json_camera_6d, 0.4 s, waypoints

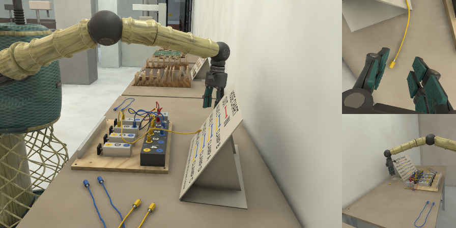R 185 -39 1236, -8 96 28, -72 -25 65, 46. Base. Camera 501, 3 -94 -33
{"arm": {"position": [0.185, -0.039, 1.236], "rotation": [-0.688, 0.149, -0.710, -0.721, -0.253, 0.645], "gripper": 0.046}, "base": [0.000, 0.000, 0.000]}

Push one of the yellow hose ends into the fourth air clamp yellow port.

{"arm": {"position": [0.200, 0.025, 1.272], "rotation": [-0.755, 0.133, -0.642, -0.651, -0.265, 0.711], "gripper": 0.054}, "base": [0.000, 0.000, 0.000]}
